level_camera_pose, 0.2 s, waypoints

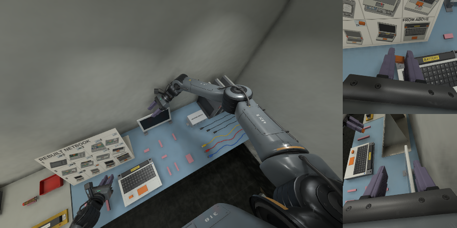R -127 656 358, -71 54 -44, -46 11 88, 54. L -363 763 -24, -11 74 66, 99 1 16, 23. Base. Camera 902, 0 89 46, 100 0 0
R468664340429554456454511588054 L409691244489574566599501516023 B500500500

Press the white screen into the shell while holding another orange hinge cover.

R468665340428555456455511588054 L409691244489574566599501516000
